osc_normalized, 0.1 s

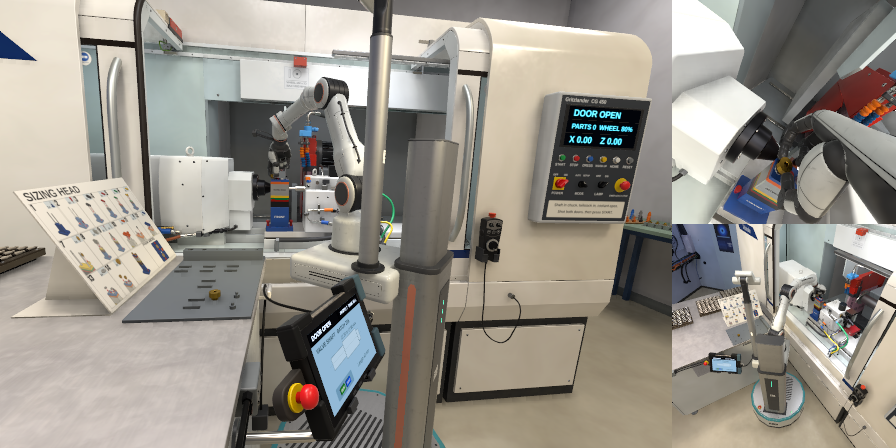R 698 -338 1161, 6 1 -100, 65 -76 3, 6, tips 13 46 155, 34 83 157, 9 63 99, -14 59 88, -30 58 79. Base. Camera -393 911 1273, 49 -85 -20, -86 -51 4

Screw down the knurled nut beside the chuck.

[0.000, 0.000, 0.000, 0.000, 0.000, 0.000, 1.00, 0.010, -0.001, 0.000, -0.011, 0.006, 0.000, 0.000, 0.000, 0.000, 0.000, 0.000, 0.000, 0.000, 0.000, 0.000, 0.000, 0.000, 0.000]
